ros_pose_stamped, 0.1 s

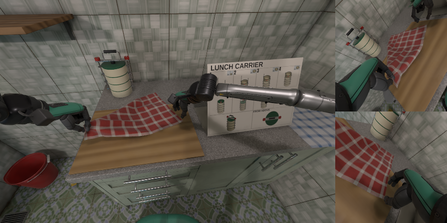R 515 -55 976, 3 2 -100, 91 41 3, 36, tips 15 21 124, 24 72 125, 7 72 125, -10 40 66, -21 39 60. L 374 284 1029, -1 -2 -100, -95 30 1, 0, tips 8 -45 121, 17 -51 124, 7 -46 62, -11 -43 55, -22 -42 51. Base. Head 0 40. Camera 114 0 1365, 72 0 -69, 0 -100 0
right_pose: {position: {x: 0.5151, y: -0.0552, z: 0.9762}, orientation: {x: 0.545, y: 0.838, z: 0.014, w: 0.007}}
right_gripper: {position: 0.0359}
right_thumb: {thumb_x: 0.0149, thumb_y: 0.0214, thumb_z: 0.1242}
right_index: {index_x: 0.0235, index_y: 0.0723, index_z: 0.1251}
right_middle: {middle_x: 0.0068, middle_y: 0.0723, middle_z: 0.1249}
right_ring: {ring_x: -0.0100, ring_y: 0.0401, ring_z: 0.0663}
right_little: {little_x: -0.0215, little_y: 0.0391, little_z: 0.0596}
left_pose: {position: {x: 0.3737, y: 0.2845, z: 1.0292}, orientation: {x: 0.591, y: -0.806, z: 0.005, w: 0.011}}
left_gripper: {position: 0.0000}
left_thumb: {thumb_x: 0.0077, thumb_y: -0.0452, thumb_z: 0.1214}
left_index: {index_x: 0.0174, index_y: -0.0507, index_z: 0.1239}
left_middle: {middle_x: 0.0065, middle_y: -0.0456, middle_z: 0.0621}
left_ring: {ring_x: -0.0106, ring_y: -0.0433, ring_z: 0.0553}
left_little: {little_x: -0.0221, little_y: -0.0421, little_z: 0.0506}
base: {forward: 0.0000, left: 0.0000, turn_left: 0.000}
head: {pan: 0.001, tilt: 0.699}

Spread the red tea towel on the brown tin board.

right_pose: {position: {x: 0.5163, y: -0.0531, z: 0.9718}, orientation: {x: 0.538, y: 0.843, z: 0.014, w: 0.007}}
right_gripper: {position: 0.0349}
right_thumb: {thumb_x: 0.0149, thumb_y: 0.0224, thumb_z: 0.1242}
right_index: {index_x: 0.0235, index_y: 0.0720, index_z: 0.1250}
right_middle: {middle_x: 0.0058, middle_y: 0.0713, middle_z: 0.1249}
right_ring: {ring_x: -0.0100, ring_y: 0.0400, ring_z: 0.0668}
right_little: {little_x: -0.0211, little_y: 0.0393, little_z: 0.0602}
left_thumb: {thumb_x: 0.0162, thumb_y: -0.0558, thumb_z: 0.1182}
left_index: {index_x: 0.0194, index_y: -0.0386, index_z: 0.1186}
left_ring: {ring_x: -0.0108, ring_y: -0.0435, ring_z: 0.0550}
left_little: {little_x: -0.0222, little_y: -0.0420, little_z: 0.0512}
base: {forward: -0.0001, left: 0.0000, turn_left: 0.001}
